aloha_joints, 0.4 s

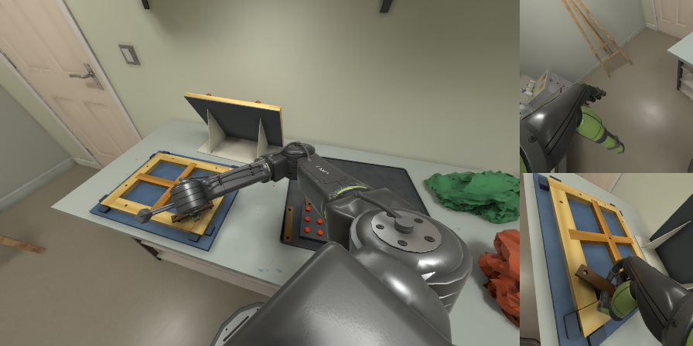R joints 68 30 -83 114 34 -94 90, 467 -74 48, 0 0 -100, 99 -17 0, 10, tips 17 29 106, 18 64 108, 6 45 62, -10 43 55, -22 42 51. L joints 34 114 10 113 99 -100 52, 298 450 421, 0 0 -100, -82 -57 0, 96, tips 15 12 123, 21 -106 124, 4 -106 125, -13 -107 122, -28 -104 102. Torso joints 377. Base. Head -38 45. Camera 85 -49 549, 55 -44 -71, -62 -78 0
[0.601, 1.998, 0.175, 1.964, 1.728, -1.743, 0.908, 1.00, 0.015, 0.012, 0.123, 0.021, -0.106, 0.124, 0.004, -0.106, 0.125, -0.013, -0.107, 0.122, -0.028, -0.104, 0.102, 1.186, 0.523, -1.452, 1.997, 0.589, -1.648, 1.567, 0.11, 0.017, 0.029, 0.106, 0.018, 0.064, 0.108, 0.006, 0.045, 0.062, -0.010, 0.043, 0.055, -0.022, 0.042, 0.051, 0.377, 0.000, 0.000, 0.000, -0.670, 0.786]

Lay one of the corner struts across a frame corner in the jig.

[0.601, 1.998, 0.175, 1.964, 1.728, -1.743, 0.908, 1.00, 0.015, 0.012, 0.123, 0.021, -0.106, 0.124, 0.004, -0.106, 0.125, -0.013, -0.107, 0.122, -0.028, -0.104, 0.102, 1.179, 0.526, -1.457, 1.996, 0.580, -1.642, 1.569, 0.00, 0.018, 0.032, 0.105, 0.019, 0.057, 0.105, 0.006, 0.045, 0.063, -0.010, 0.044, 0.055, -0.022, 0.042, 0.051, 0.377, 0.000, 0.000, 0.000, -0.669, 0.786]
